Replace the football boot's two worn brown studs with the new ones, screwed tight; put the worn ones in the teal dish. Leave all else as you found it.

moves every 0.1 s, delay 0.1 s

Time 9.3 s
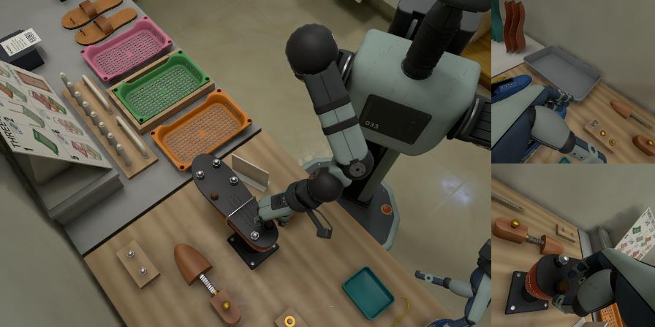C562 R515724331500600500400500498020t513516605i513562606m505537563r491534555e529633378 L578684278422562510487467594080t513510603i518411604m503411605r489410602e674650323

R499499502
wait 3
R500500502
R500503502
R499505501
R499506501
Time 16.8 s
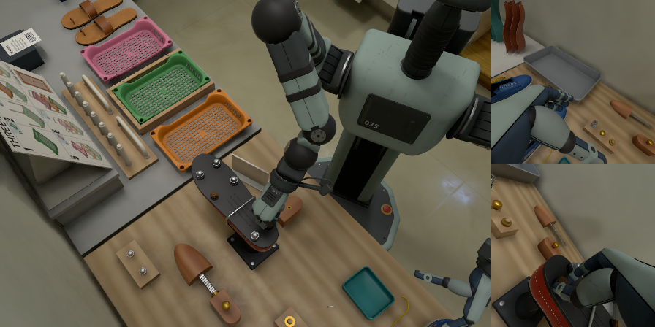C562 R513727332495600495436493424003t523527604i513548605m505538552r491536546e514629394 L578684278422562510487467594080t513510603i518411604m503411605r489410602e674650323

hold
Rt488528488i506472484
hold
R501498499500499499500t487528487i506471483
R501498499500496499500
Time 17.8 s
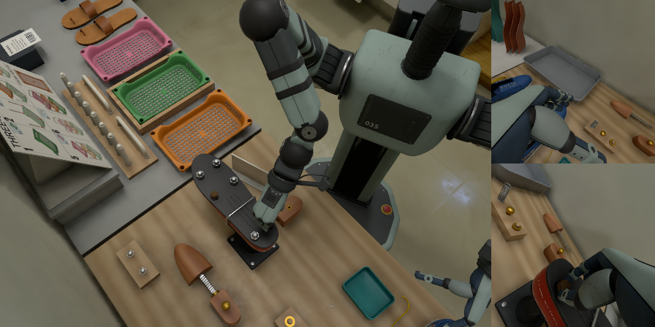C562 R515727331496600494443493418003t506527604i514548605m505538552r491536546e509631397 L579684278422562510486467593080t513510603i518411604m503411605r489410602e674650323

R497499504501493500500t505525490i505473485
R496499505503484500500t509521493i503477488
R495499506504471500500t512518495i503480490
R495500505504461500500t511517495i503482491
R496501505504453499500t508517495i502482492
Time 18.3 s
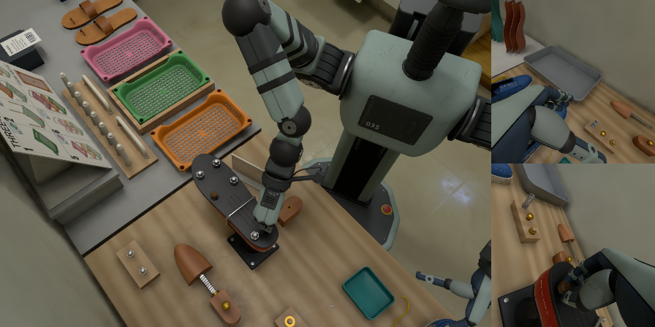C562 R515726331499600496477495403004t507526604i514548605m505538552r491536546e495638408 L579684278422562510487467594080t513510603i518411604m503411605r489410602e674650323

R497501504504448500500t505516495i503482492
R498501503504445500500t502515495
R499501502504444501500t499514496
R499501503503444501500t499513496i504481492
R499501503502444500500
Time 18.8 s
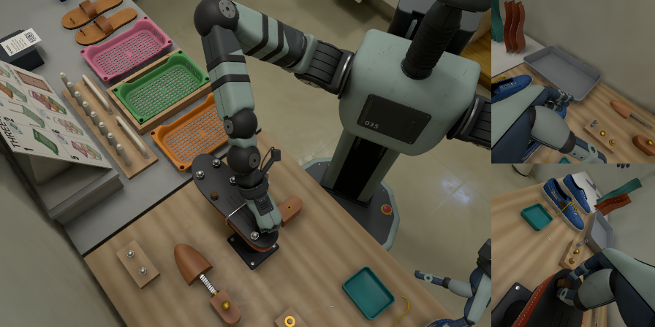C562 R514726331499600499566500425004t511527604i516551606m505538552r491536546e486648412 L578684278422562510487467594080t513510603i518411604m503411605r489410602e674650323

R499501504502444500500t500512496
R500501504502444500500t505510497i494484493
R500500504501444500500t509508498i492485493
R500500503501444500500t511508498i493484493
R499500502501444500500t512510497
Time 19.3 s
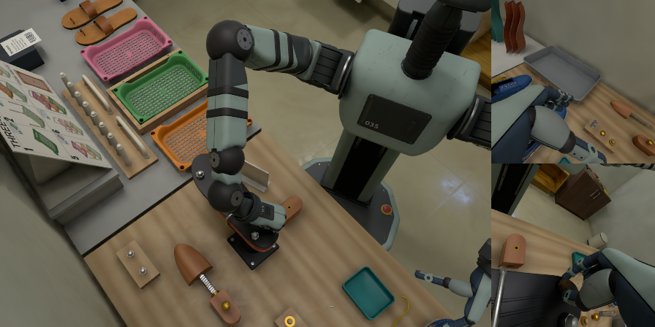C562 R514726332500600499599500515003t507528604i517550606m505538552r491536546e496645390 L578684279422562510487467594080t513510603i518411604m503411605r489410602e674650323

R499500501501444500500
R499500501501453501500t508513496i502483494
R499500502501468501500
R498500503501482500500t500513496
hold
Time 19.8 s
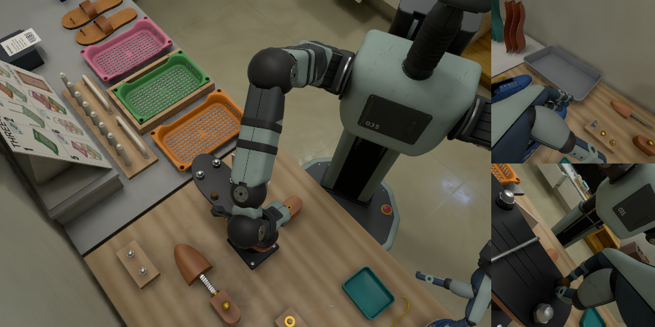C562 R515726331501600499566500575005t517526604i513551606m505538552r491536546e514643374 L579684278422562510487467593080t513510603i518411604m503411605r489410602e674650323

R498500503t498513496
R498500503501500501500
Ri503482493
R499500502t501512496i503483493
Rt500506499i501492498
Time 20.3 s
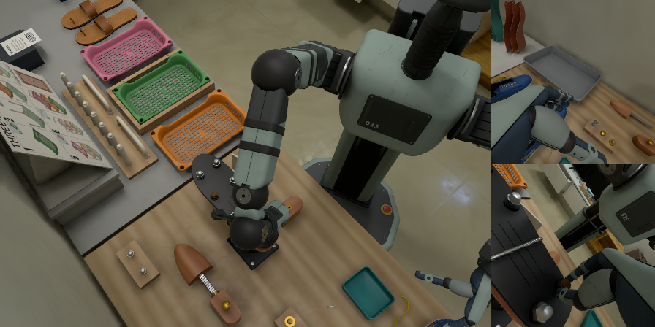C562 R514726332500600500565500576005t514526604i513551606m505538552r491536546e514643374 L579684278422562510487467594080t513510603i518411604m503411605r489410602e674650323

R499500503500499500500t501500500i500501500
Rt500499500
R499500503501501500500i500501500
R500500502501506500500
R499500502500513500500t501499500i500501500
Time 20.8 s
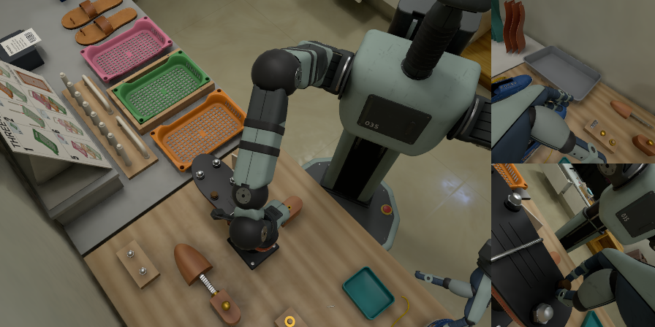C562 R514726332500600500566500575008t514524605i513553606m505538552r491536546e515643374 L578684278422562510487467594080t513510603i518411604m503411605r489410602e674650323

R499500502500525500500t500495499i499506499m500500501r500500501
R498500502500540500500t499492500i499510499m500499504r500499504
R498499502500549500500t499495500i500508499m500499503r500497505
R498499502499552500500t499498500i500503500m500499506r500498506
R499499502499553500500t499501500i500499500m500500505e462509547
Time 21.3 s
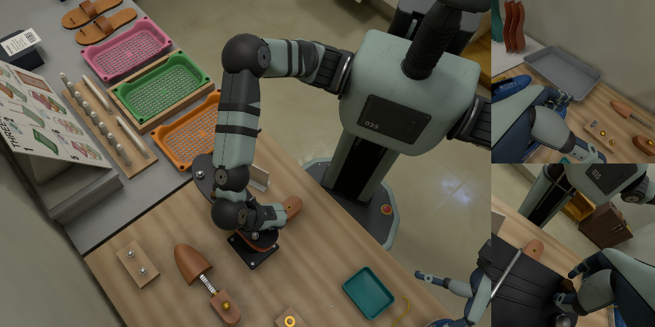C562 R514726332500600500599500514018t513518605i512561605m505537556r491534552e497645390 L578684278422562511487467594080t513510603i518411604m503411605r489410602e674650323

R500499502499553500500i500498500m500500505r500500504
R500499501499552500500m500499503
R500499500499552500500m500500502
R500500501499552500500
R500500501499552500500
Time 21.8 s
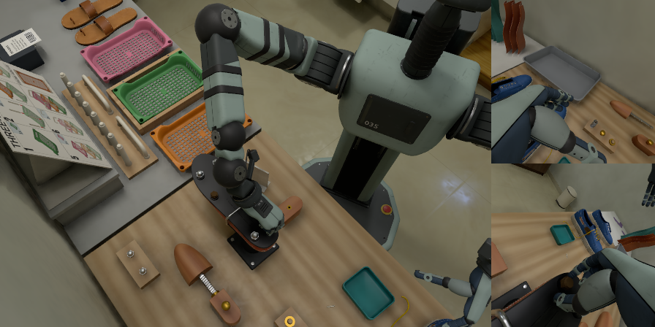C562 R514726332500600500570500428016t513519605i512560605m506536562r491534555e486648412 L578684279422562510487467594080t513510603i518411604m503411605r489410602e674650323

R500499500499553500500m500500501
R500498500499553500500e512485498
R500498500499553500500
R500499500499553500500e530474470
R501498499499552501500t500504500i500496500e532481458
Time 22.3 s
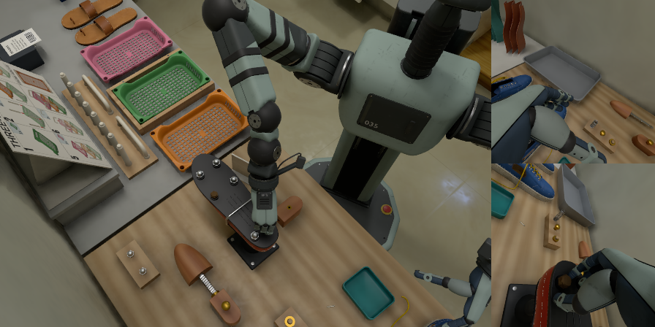C562 R514727332500600501482501402016t513519605i512560605m506536562r491534555e494639409 L578684279422562510487467594080t513510603i518411604m503411605r489410602e674650323

R502498499498552500500t500505500i500495500e540484450
R502499500498544500500t500505500i500495500
R502499500499531500500t500505500i501495500
R501499501499517500500t500499500i501495500
R499500502500507500500t500499500i500495500
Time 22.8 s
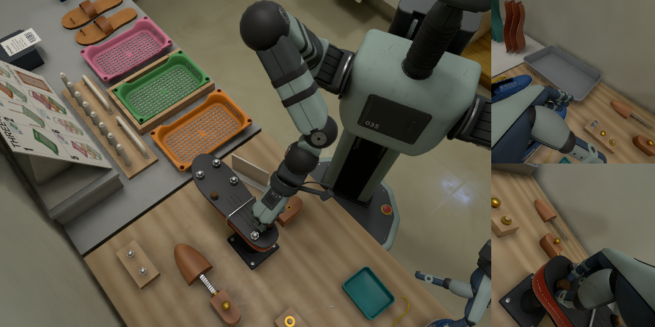C562 R514726332500600500426500433008t512524605i513553605m506536562r491534555e511632392 L579684278422562510487467593080t513510603i518411604m503411605r489410602e674650323

R498500502500502500500i500495500
Rt500504499i500497499
Rt501510498i501493497m500500498r500500498
R501500502500495500500t501515496i502488495m500500497
R501500502500487500500t501515496i502487495r500500497
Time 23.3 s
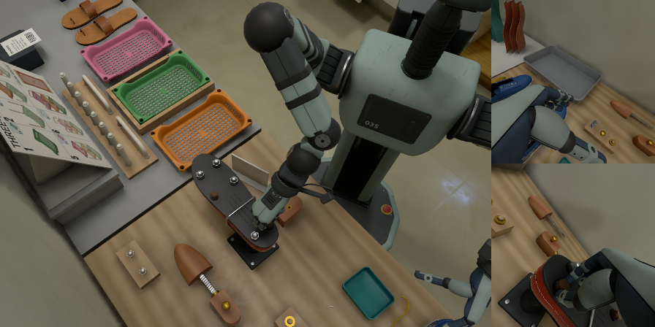C562 R514726332500600500426500432005t513525604i513550605m506536561r491534554e511632392 L578684278422562510487467594080t513510603i518411604m503411605r489410602e674650323

R500500501501474500500m500500497
R499500502501460500500m500500497r500500498e452521537
R499500502501452500500r500500498
R499501503501450500500m500500497r500500498
R499501503501449500500
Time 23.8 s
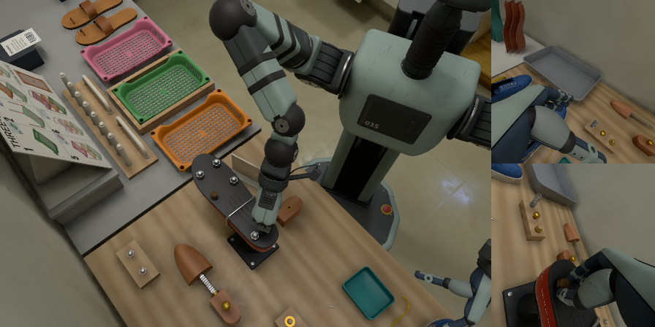C562 R514726332500600500485500401004t514527604i513551605m506537557r491534551e490643410 L578684278422562510487467594080t513510603i518411604m503411605r489410602e674650323

R500501503501446500500t500512496m500500497r500501498
R500501503501443500500e483525507
R500501503502441499500
R500501503502441499500t499510497m500501498r500501498
R501501503501441500500
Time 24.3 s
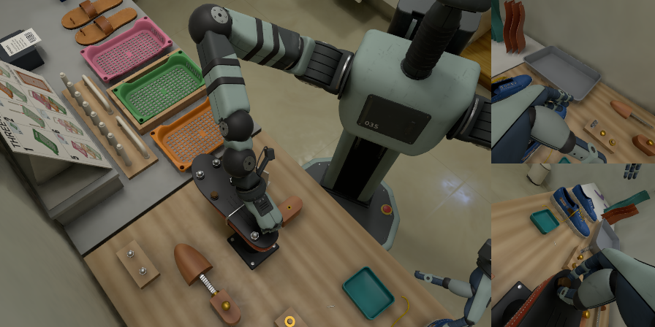C562 R514726331500600499576500435004t513528604i513553606m506537554r491535549e483652411 L578684278422562510486467594080t513510603i518411604m503411605r489410602e674650323

R501501503501441500500
R501501503502441500500
R501501503502442500500
R501500503501442501500
R501500503501444501500
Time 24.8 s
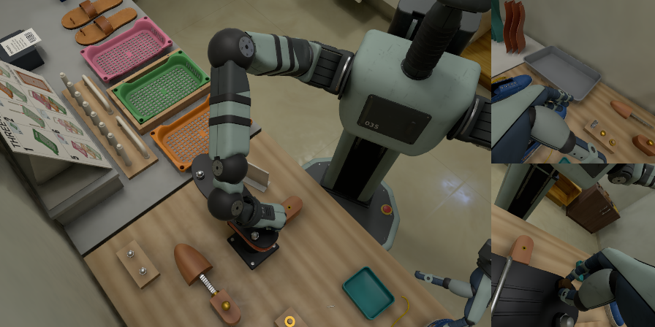C562 R514726331500600499595500532004t510527604i513552605m506538552r491536547e498646386 L578684278422562510486467594080t513510603i518411604m503411605r489410602e674650323

R500500503501456501500t504511496i503484494
R500500502501471501500
R499500502501486501500
hold
hold
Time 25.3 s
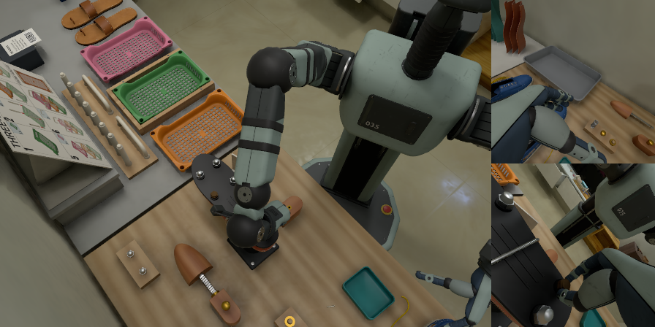C562 R515726332500600500570500572005t512526604i514550605m506538552r491536547e512643375 L579684278422562510487467594080t513510603i518411604m503411605r489410602e674650323

hold
R499500502500500500500i502487495
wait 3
Rt503511497i502488496
R499500502500500501500t501505499i501495499
R499500502500501501500t500499500i500501500
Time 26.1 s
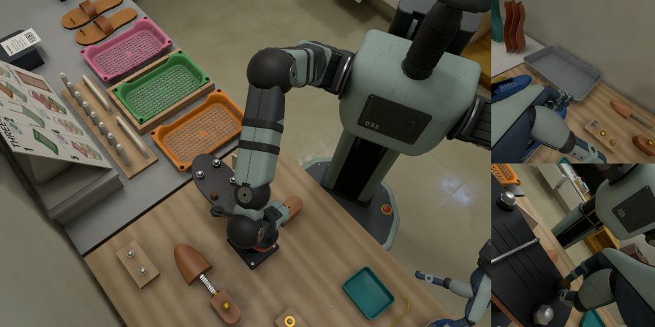C562 R515726332501600500569500572005t512526604i513550605m506538552r491536547e512643375 L579684278422562510487467594080t513510603i518411604m503411605r489410602e674650323

R499500502500504500500
R499500502500510500500t500499500
R499500502500519500500i500501500
R499500502500535500500t501498500i500502500
R498500501500549500500t501494500i500506500m500500502r500499502
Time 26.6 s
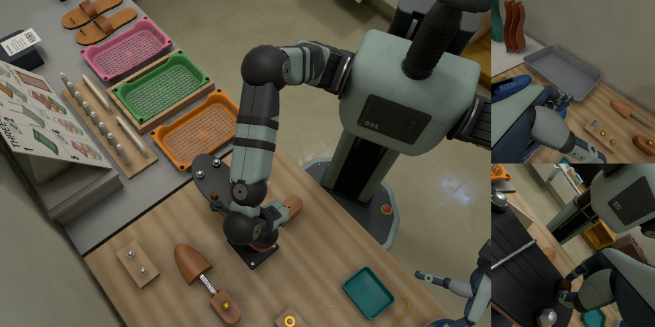C562 R514726332500600500582500557008t511524604i513553605m506538552r491536547e504644381 L578684278422562511487467594080t513510603i518411604m503411605r489410602e674650323

R498500502500557500500t501495500i500507500m500499505r500499504
R499499502499558500500t500497500i499505500m500500506r500498505e461510550
R499499502499558500500m499500505r500499505
R500499501499558500500m499500505r500499504
R500499501499558500500m500499503r500500503
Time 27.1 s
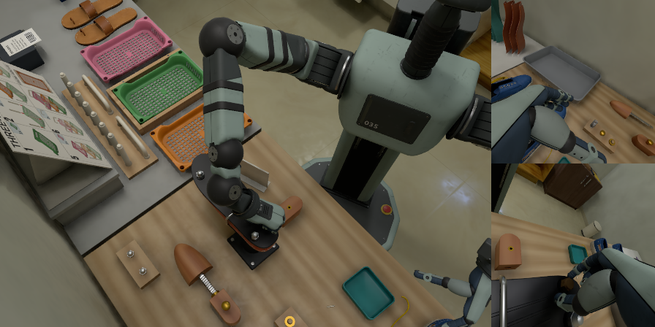C562 R514726332500600500592500461016t512519604i512560605m505537559r491534553e486649407 L578684279422562510487467594080t513510603i518411604m503411605r489410602e674650323

R500499500499558500500i500499500m500500503e490506531
R500499500499558500500
R500499500499558500500
R500498500499555500500e517479486
R501498500498553501500e520481471
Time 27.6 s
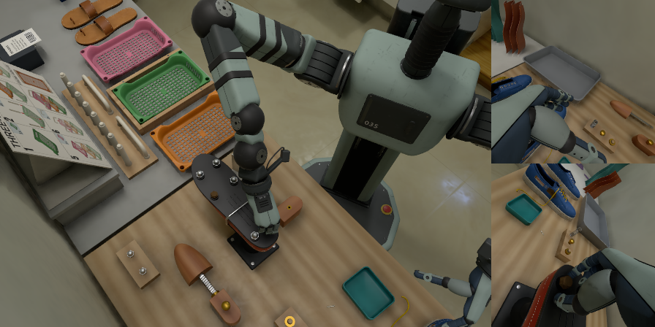C562 R514726332500600501513501401016t512519604i512559605m505537562r491534555e487646413 L578684279422562510487467594080t513510603i518411604m503411605r489410602e674650323

R501499499498551501500t500504500i500496500
R501499499498550500500i500495500
R502498500499545500500t500504500i500495500
R502498500499534500500t500504500i500495500e537487466
R501499501499521500500t500504500i500495500
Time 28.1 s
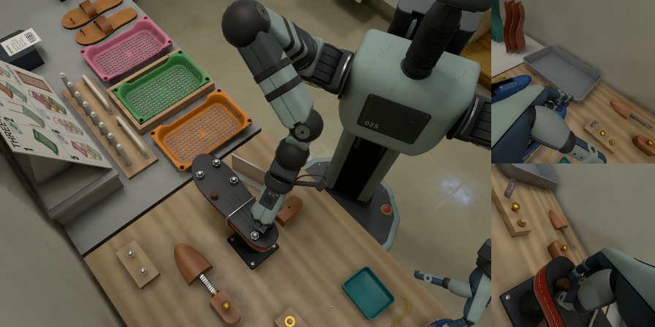C562 R514726332499600500434500425010t512523604i513555605m505537562r491534555e507634393 L578684278422562510487467594080t513510603i518411604m503411605r489410602e674650323

R499500502499510499500i500495500
Rt501500500i500499500
Rt501505498i501495498m500500499
Rt501511497i502490496m500500497r500500498
Rt501514496i502486495
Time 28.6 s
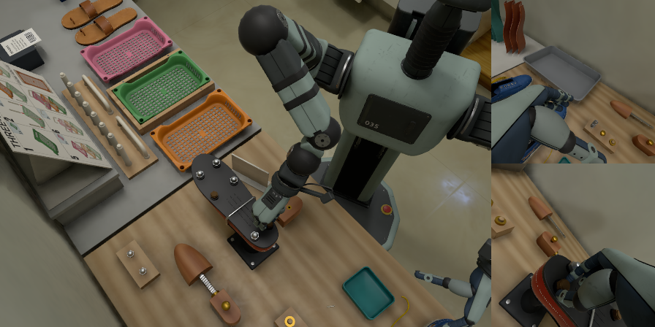C562 R514726332500600500425500434005t513526604i513551605m505537561r491534554e509634391 L578684278422562510487467594080t513510603i518411604m503411605r489410602e674650323

R500500501500499500500m500500497r500500497
R500499501500493500500m500500497
R500500501501484500500t501513496r500500498
R499500501501470500500m500500497r500500498
R499500502501457500500
R499501502500451500500m500500498r500500498
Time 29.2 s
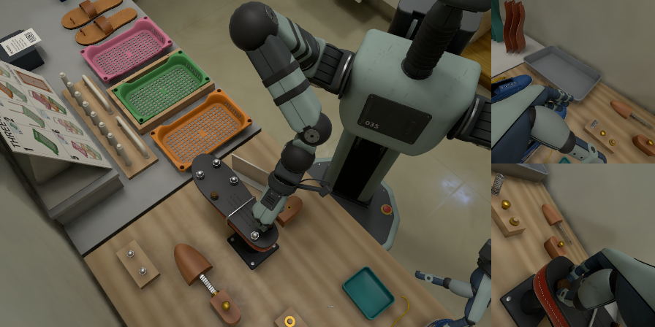C562 R514726332500600501449501414005t513526604i513551605m505537556r491534551e497638402 L579684278422562510487467594080t513510603i518411604m503411605r489410602e674650323

R499501503501450500500m500500498r500501498e455539541
R499501503501448500500
R500501502501445500500m500500498r500501498
R500501502501442500500
R500501503501441500500
